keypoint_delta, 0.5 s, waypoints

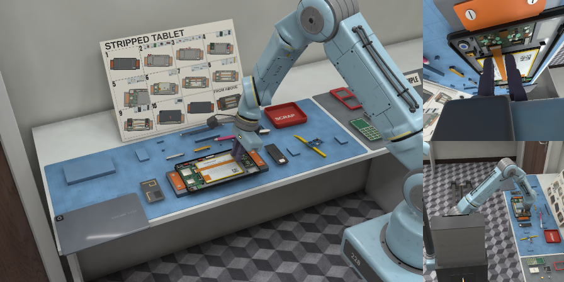R 51 838 1057, -28 95 -12, 39 0 -92, 16. Base. Camera 877, -1 60 80, 100 2 0

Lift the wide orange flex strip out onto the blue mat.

R500506500501500499501500499 B500500500
